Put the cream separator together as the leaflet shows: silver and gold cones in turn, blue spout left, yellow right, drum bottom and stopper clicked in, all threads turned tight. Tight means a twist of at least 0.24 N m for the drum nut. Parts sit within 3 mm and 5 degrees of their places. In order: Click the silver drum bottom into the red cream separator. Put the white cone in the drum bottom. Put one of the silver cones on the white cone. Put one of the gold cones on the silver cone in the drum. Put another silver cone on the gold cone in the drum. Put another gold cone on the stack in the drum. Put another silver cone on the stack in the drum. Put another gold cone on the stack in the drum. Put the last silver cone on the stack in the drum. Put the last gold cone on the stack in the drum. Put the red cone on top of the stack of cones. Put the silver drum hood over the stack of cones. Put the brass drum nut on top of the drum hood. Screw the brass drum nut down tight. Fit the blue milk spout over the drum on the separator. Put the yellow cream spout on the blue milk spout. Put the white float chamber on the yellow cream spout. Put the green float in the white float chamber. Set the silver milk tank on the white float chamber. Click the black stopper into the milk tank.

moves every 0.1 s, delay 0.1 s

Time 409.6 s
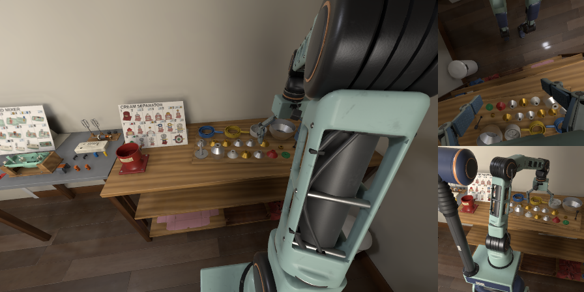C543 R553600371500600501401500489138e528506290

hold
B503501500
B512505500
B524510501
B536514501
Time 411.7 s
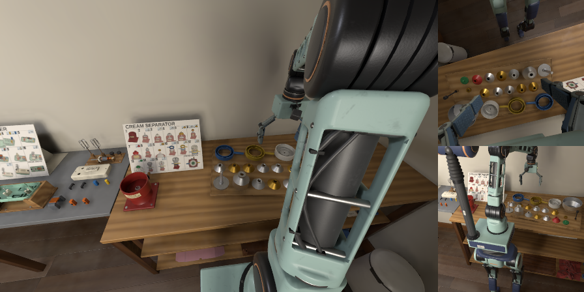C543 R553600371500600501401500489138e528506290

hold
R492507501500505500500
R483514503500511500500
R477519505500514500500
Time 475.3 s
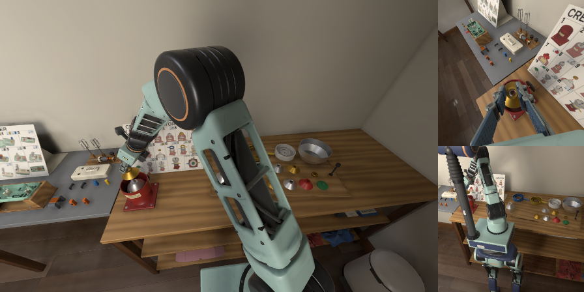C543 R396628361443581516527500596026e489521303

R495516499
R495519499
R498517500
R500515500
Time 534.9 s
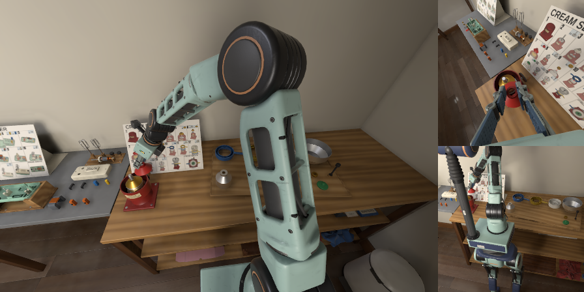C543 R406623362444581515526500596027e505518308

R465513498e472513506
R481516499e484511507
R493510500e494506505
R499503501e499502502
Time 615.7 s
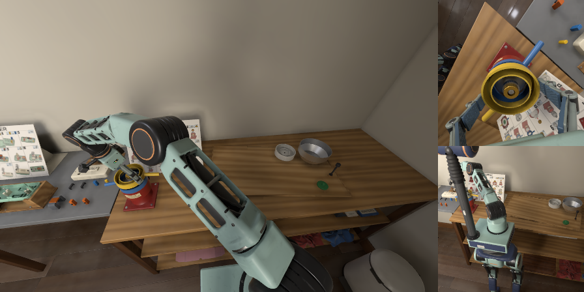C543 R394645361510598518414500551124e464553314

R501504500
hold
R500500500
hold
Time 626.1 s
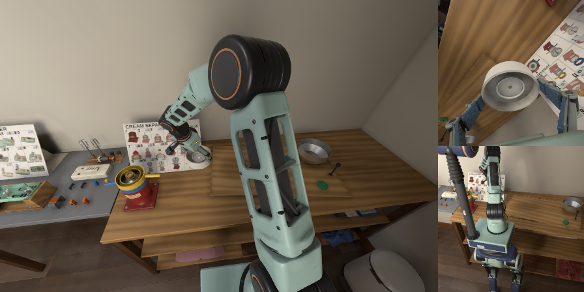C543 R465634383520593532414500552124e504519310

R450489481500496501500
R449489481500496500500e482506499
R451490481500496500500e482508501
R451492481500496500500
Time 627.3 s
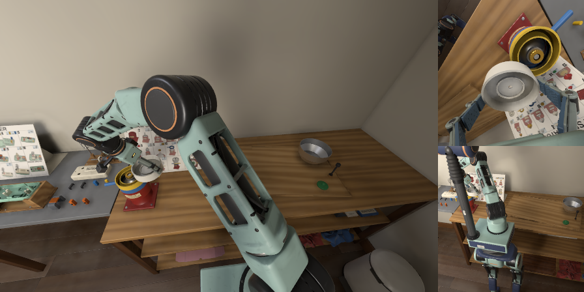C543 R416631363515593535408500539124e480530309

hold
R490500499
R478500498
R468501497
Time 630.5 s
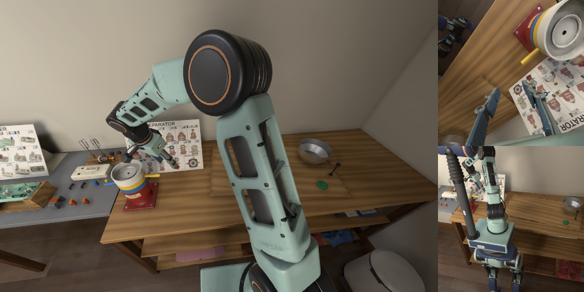C543 R444625365511595528408499539045e502516304

R555512503497501500500
R555512503497501500500
R556512503497500500500
R556512503497500501500
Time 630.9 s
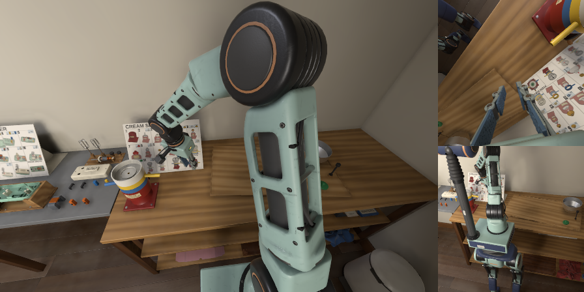C543 R469631366510596524408500539030e513511300

R554512503497500501500e524495496
R555512503e523496498
R555512503498500500500e521497498
R555512503497500501500
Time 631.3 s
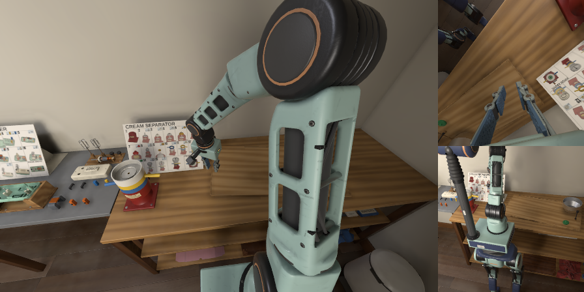C543 R493636368509597521408500539030e523509298

R555512503497501501500
R555512503498501501500
R555512503498500500500
R554512504498500500500
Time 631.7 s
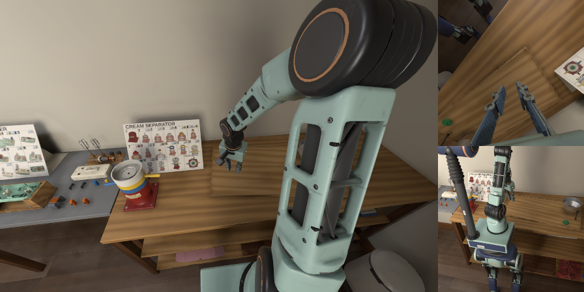C543 R517641369507598517408500539030e532510299

R554512504498500501500
R555512503498500501500
R555512503498500500500
R555513503497500500500e532512507
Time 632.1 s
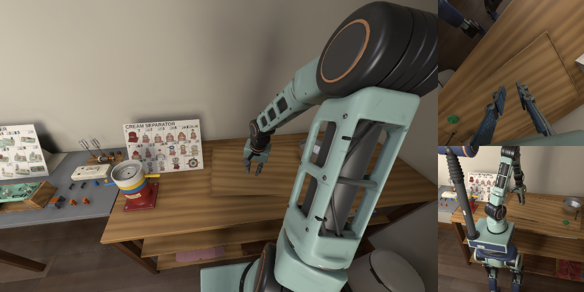C543 R541647371506599514408500539030e543513302

R554512504497500501500e534513506
R556512503e533514505
R554512503499500501500
R554512503498500500500
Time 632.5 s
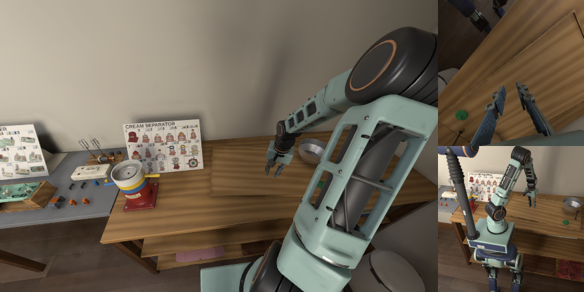C543 R565652372504599510408499539030e559519304

R555512504498501500500
R554512504498501500500
R555512503498500501500
R556513503498500501500
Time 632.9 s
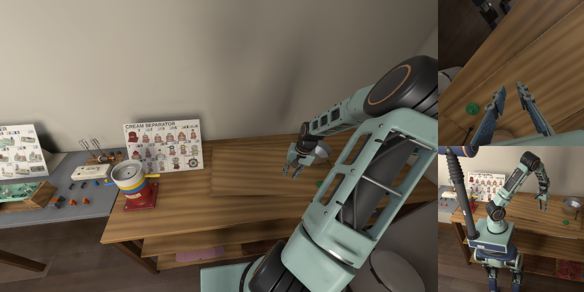C543 R589657374502600507408500539030e572528306

R556513504498500500500e531528503
R554513504498500500500
R554514504498500500500
R554516503498500500500
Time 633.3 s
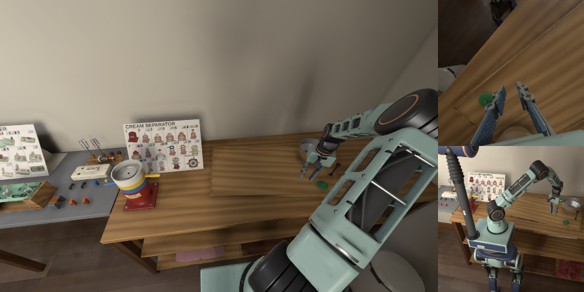C543 R613663376501600503408500539030e585542308

R554517504499500500500
R551518503499500500500
R539518502499500500500
R524516502
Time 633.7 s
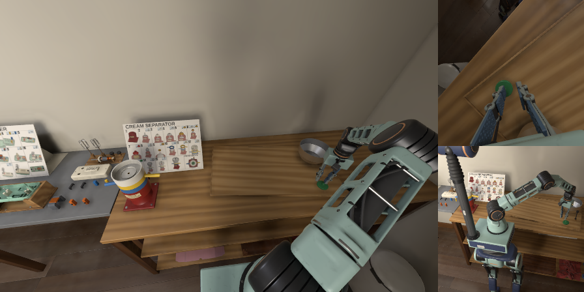C543 R634671376499600500408499539030e593559311

R511508502
R503502501
R500500501500500499500
hold
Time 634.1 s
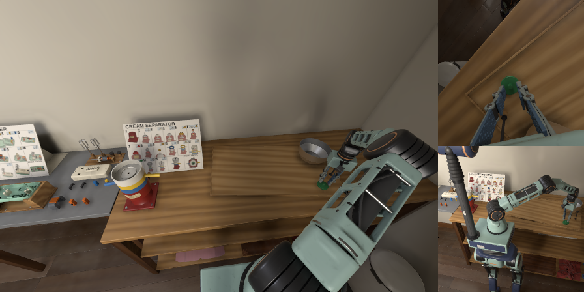C543 R637673377500600500408500539030e594562312

hold
R501507500
R503513501
R502514501
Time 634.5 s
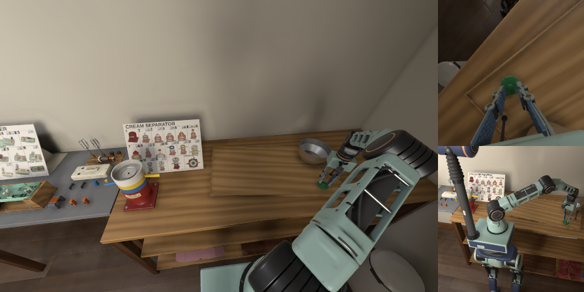C543 R638676377500600500408500539030e595564313

R501510501
R500505500
hold
hold
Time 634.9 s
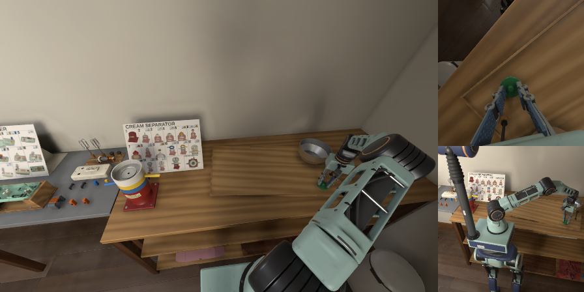C543 R638679377500600500408500539030e595566313

R500500500500500500470
R500500500
hold
hold
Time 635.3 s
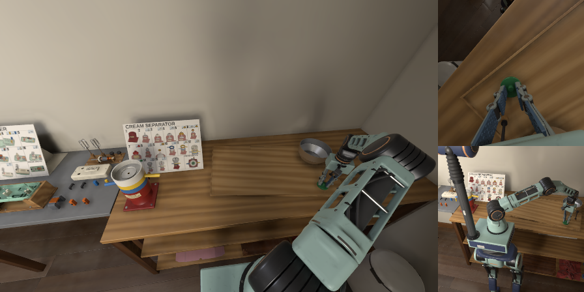C543 R638679377500600500408500539013e595566313

hold
hold
hold
hold
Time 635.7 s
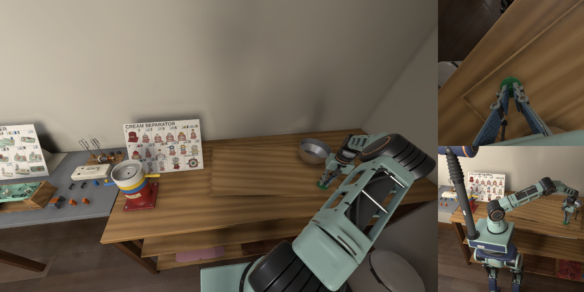C543 R638679377500600500408500539012e595566313

R495489500
R489479499
R475473498e492468492
R460474497e487462491
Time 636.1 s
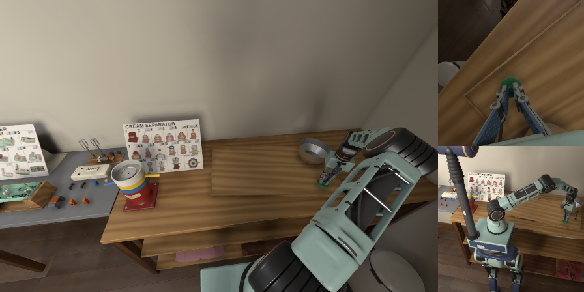C543 R632672377500600500408500539012e593558311

R452478497
R449483497
R447486497
R447487496
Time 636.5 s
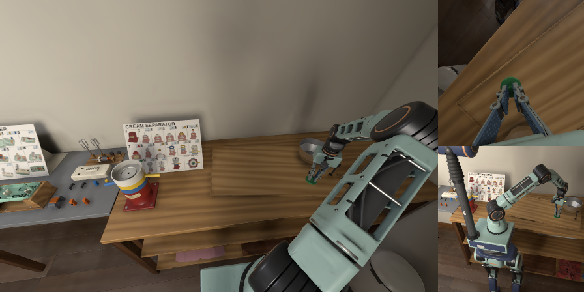C543 R611664375501600500408501539012e583541309

R446488496
R448488497
R448488497e478480498
R448488497e478481497
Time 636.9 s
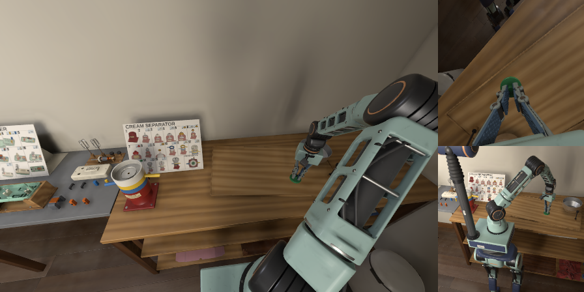C543 R587658374500600500408500539012e572531309

R448487497e475482498
R446487497e474483499
R448488497e475485499
R448488497e475486498
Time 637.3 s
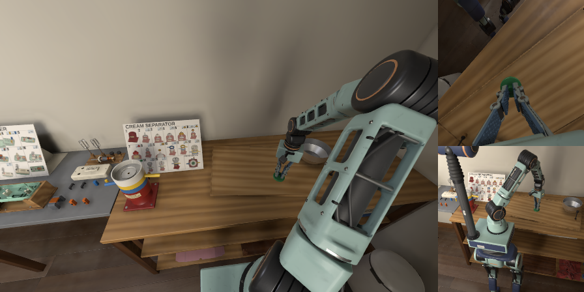C543 R564653372500600500408500539012e561523308

R447488496e475488498
R447488496e476489498
R448488497e477490498
R448488497e477492499
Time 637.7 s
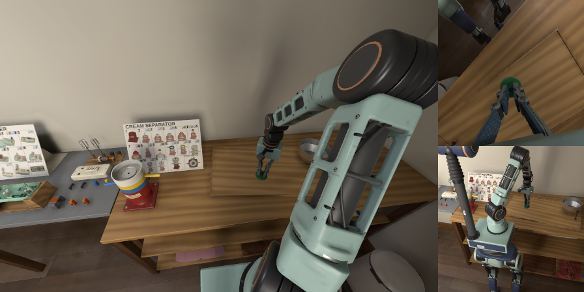C543 R541647371500600500408500539012e550517307

R448488497e478493499
R447487497e478494499
R448487497500500500500e479496499
R448488497
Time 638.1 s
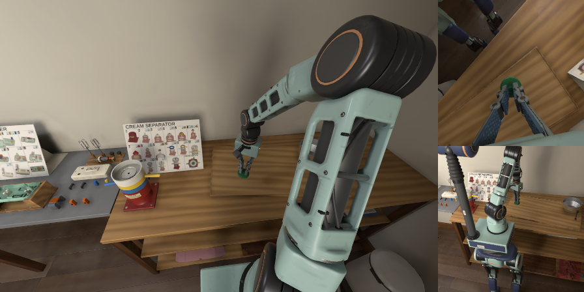C543 R518642369500600500408500539012e540515306

R447488497
R447488497
R447488497
R448488497
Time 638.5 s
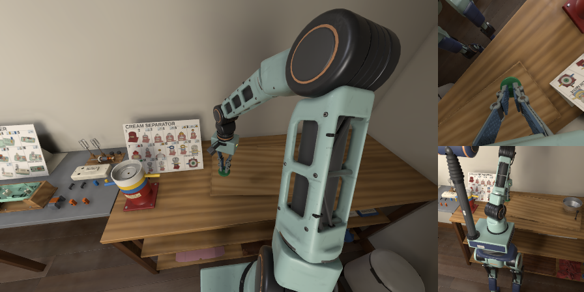C543 R495636368500600500408500539012e530514307

R447488497
R447488497
R447488497e482506510
R448488498
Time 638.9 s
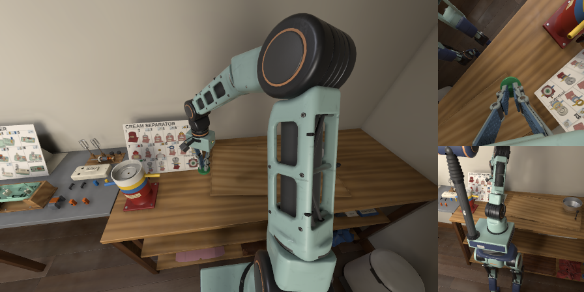C543 R472631366500600500408500539012e521516309

R448488498
R447488497
R446488497
R447488497
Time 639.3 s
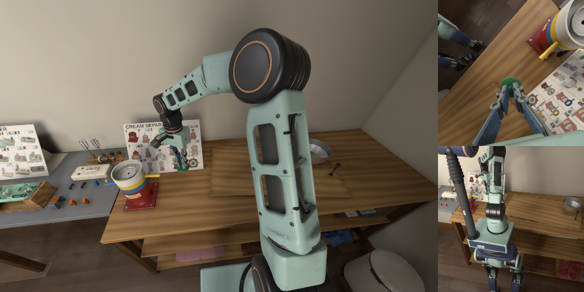C543 R449626365500600500408500539012e510520314

R447488497
R448488497
R448488497e469520509
R447488497e467523509
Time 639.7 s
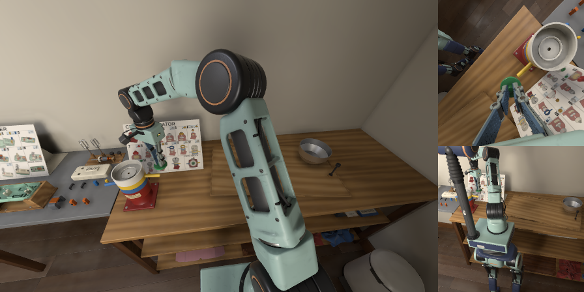C543 R426620363500600500408500539012e497527317

R446490498
R447492497
R448500497
R452509498
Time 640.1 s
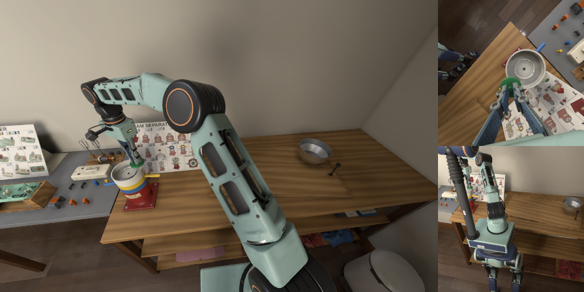C543 R403617362500600500408500539012e479540319

R467517499
R485519500
R496512501
hold
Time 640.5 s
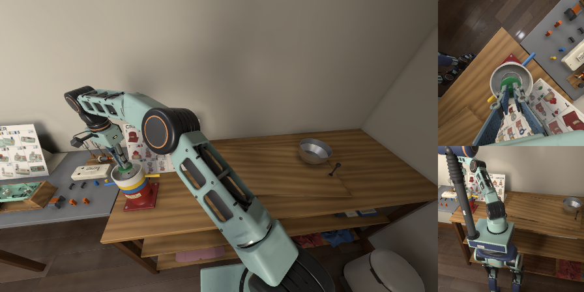C543 R394624361500600500408500539012e470549318

R500500500500500500500
R500499500
hold
R500501500
